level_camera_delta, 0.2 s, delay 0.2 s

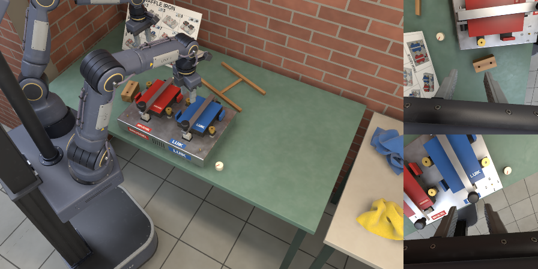R -63 965 935, 1 100 0, 60 0 -80, 45. L -257 965 1244, 0 100 1, -66 1 -75, 45. Base. Camera 2096, -1 79 61, 100 1 0

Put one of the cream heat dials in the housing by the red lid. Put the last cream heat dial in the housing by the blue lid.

R500500500 L500500499500500500500 B502545499
